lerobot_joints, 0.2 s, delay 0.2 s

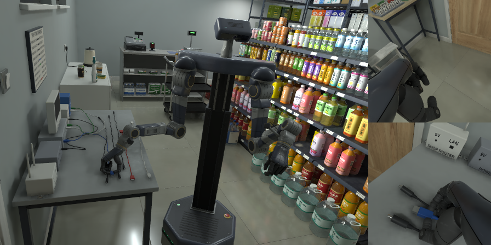R joints 22 10 15 86 4 -53 23, 485 -442 -5, 30 20 -93, 57 -82 1, 6, tips 18 29 105, 19 55 107, 7 44 74, -10 40 66, -21 40 60. L joints 41 16 -12 113 35 -98 -6, 443 269 153, 1 -34 -94, -100 -1 -1, 12, tips 18 -28 107, 17 -67 108, 6 -43 74, -10 -40 66, -21 -39 60. Torso joints 613. Base. Camera 1506 79 752, -91 -17 -37, -22 97 10
{"right_j1.pos": 22.3, "right_j2.pos": 9.5, "right_j3.pos": 15.1, "right_j4.pos": 86.1, "right_j5.pos": 4.1, "right_j6.pos": -53.2, "right_j7.pos": 22.7, "right_grip.pos": 6, "right_thumb_x.pos": 18.3, "right_thumb_y.pos": 28.7, "right_thumb_z.pos": 105.4, "right_index_x.pos": 18.7, "right_index_y.pos": 55.5, "right_index_z.pos": 107.4, "right_middle_x.pos": 6.6, "right_middle_y.pos": 43.7, "right_middle_z.pos": 73.6, "right_ring_x.pos": -9.9, "right_ring_y.pos": 40.3, "right_ring_z.pos": 65.7, "right_little_x.pos": -21.1, "right_little_y.pos": 39.5, "right_little_z.pos": 59.6, "left_j1.pos": 40.7, "left_j2.pos": 16.4, "left_j3.pos": -12.4, "left_j4.pos": 112.8, "left_j5.pos": 35.3, "left_j6.pos": -97.6, "left_j7.pos": -6.2, "left_grip.pos": 13, "left_thumb_x.pos": 17.6, "left_thumb_y.pos": -27.5, "left_thumb_z.pos": 106.8, "left_index_x.pos": 17.2, "left_index_y.pos": -66.7, "left_index_z.pos": 108.3, "left_middle_x.pos": 6.2, "left_middle_y.pos": -43.1, "left_middle_z.pos": 73.9, "left_ring_x.pos": -10.1, "left_ring_y.pos": -40.2, "left_ring_z.pos": 65.7, "left_little_x.pos": -21.3, "left_little_y.pos": -39.4, "left_little_z.pos": 59.6, "t1.pos": 612.5, "forward.pos": 0.0, "left.pos": 0.0, "turn_left.pos": 0.0}

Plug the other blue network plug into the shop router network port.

{"right_j1.pos": 22.2, "right_j2.pos": 9.3, "right_j3.pos": 15.1, "right_j4.pos": 85.7, "right_j5.pos": 4.0, "right_j6.pos": -53.3, "right_j7.pos": 22.8, "right_grip.pos": 0, "right_thumb_x.pos": 19.8, "right_thumb_y.pos": 50.4, "right_thumb_z.pos": 96.0, "right_index_x.pos": 22.5, "right_index_y.pos": 37.5, "right_index_z.pos": 95.4, "right_middle_x.pos": 6.7, "right_middle_y.pos": 43.8, "right_middle_z.pos": 68.4, "right_ring_x.pos": -9.9, "right_ring_y.pos": 40.2, "right_ring_z.pos": 60.4, "right_little_x.pos": -20.3, "right_little_y.pos": 40.6, "right_little_z.pos": 55.4, "left_j1.pos": 40.6, "left_j2.pos": 16.5, "left_j3.pos": -12.5, "left_j4.pos": 112.7, "left_j5.pos": 35.2, "left_j6.pos": -97.6, "left_j7.pos": -6.0, "left_grip.pos": 13, "left_thumb_x.pos": 17.6, "left_thumb_y.pos": -27.6, "left_thumb_z.pos": 106.8, "left_index_x.pos": 16.9, "left_index_y.pos": -66.5, "left_index_z.pos": 108.2, "left_middle_x.pos": 6.1, "left_middle_y.pos": -43.2, "left_middle_z.pos": 74.1, "left_ring_x.pos": -10.1, "left_ring_y.pos": -40.1, "left_ring_z.pos": 65.7, "left_little_x.pos": -21.1, "left_little_y.pos": -39.5, "left_little_z.pos": 59.5, "t1.pos": 612.1, "forward.pos": -0.1, "left.pos": 0.1, "turn_left.pos": 0.0}
